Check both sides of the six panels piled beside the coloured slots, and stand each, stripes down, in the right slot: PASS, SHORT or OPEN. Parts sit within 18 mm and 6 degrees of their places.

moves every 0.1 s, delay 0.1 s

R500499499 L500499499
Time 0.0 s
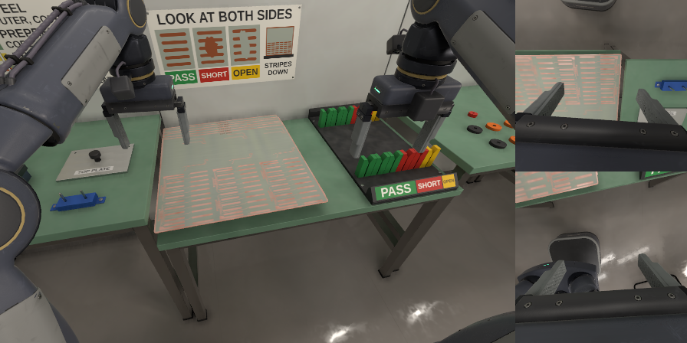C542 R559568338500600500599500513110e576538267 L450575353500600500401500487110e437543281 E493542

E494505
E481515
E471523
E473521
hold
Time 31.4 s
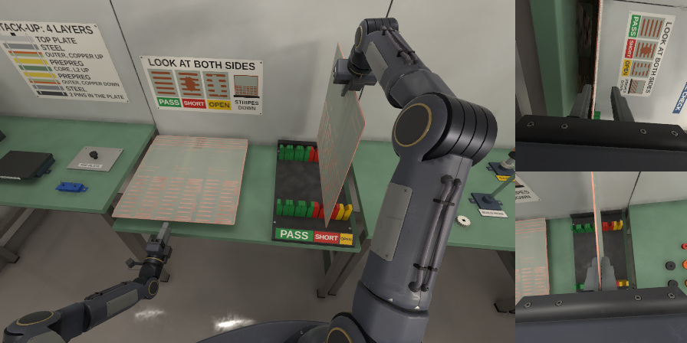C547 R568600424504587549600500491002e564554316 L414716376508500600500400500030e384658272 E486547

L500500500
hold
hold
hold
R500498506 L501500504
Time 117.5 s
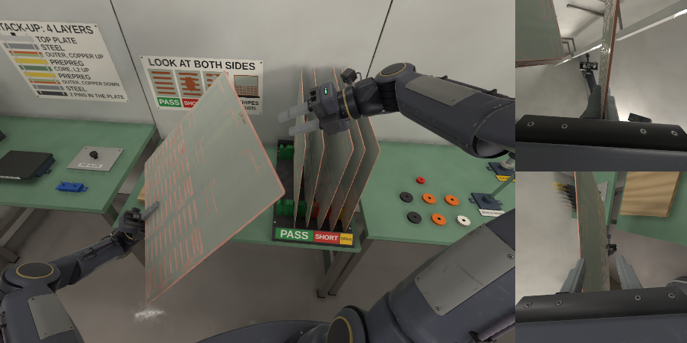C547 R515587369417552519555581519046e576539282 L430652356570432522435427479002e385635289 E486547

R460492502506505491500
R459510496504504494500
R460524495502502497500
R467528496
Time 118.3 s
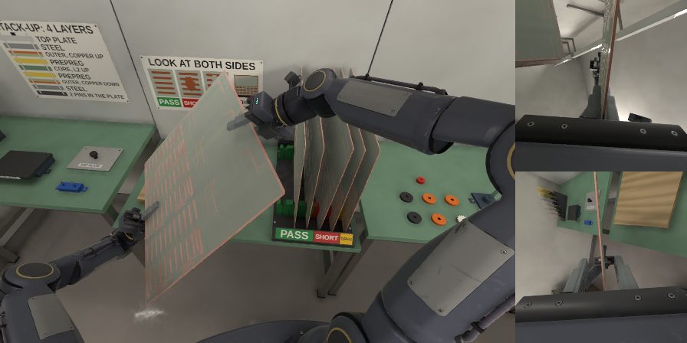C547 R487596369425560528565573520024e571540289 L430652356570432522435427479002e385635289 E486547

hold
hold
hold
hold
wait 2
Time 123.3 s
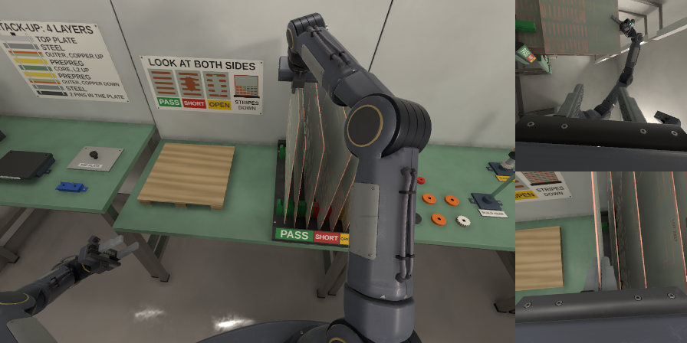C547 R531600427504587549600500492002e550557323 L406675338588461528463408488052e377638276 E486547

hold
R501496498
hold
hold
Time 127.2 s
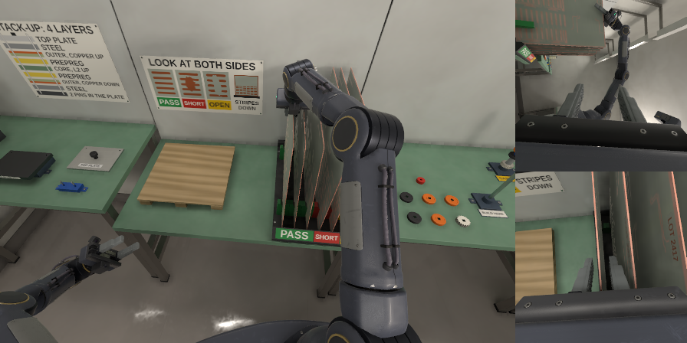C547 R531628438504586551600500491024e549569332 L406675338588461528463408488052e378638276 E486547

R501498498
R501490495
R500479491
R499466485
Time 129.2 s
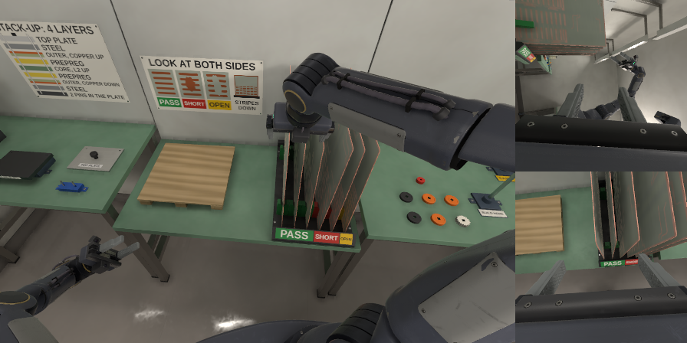C547 R525597366504585552600500491110e571536275 L406675338588461528463408488052e378639277 E486547

hold
hold
hold
hold
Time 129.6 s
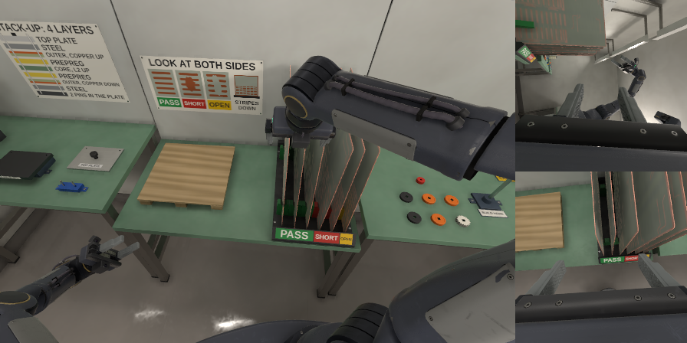C547 R524596363504586551600500491110e572536273 L406675338588461528463408488052e378639277 E486547

hold
hold
hold
hold
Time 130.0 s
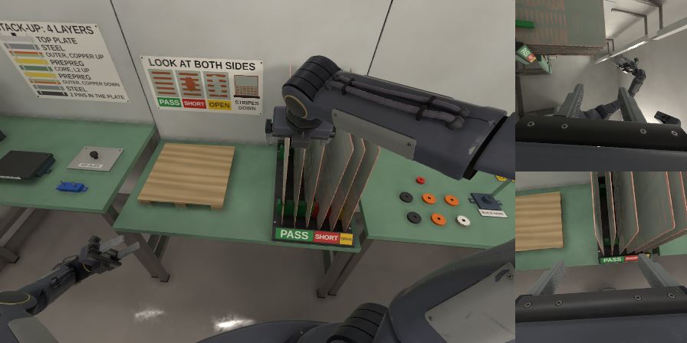C547 R524596363505586551600500491110e572536273 L406675338588461528463408488052e378639277 E486547

hold
hold
hold
hold
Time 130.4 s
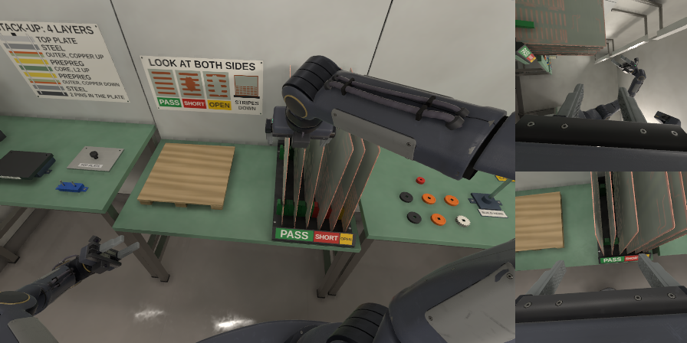C547 R524596363505586551600500491110e572536273 L406675338588461528463408488052e378639277 E486547

done
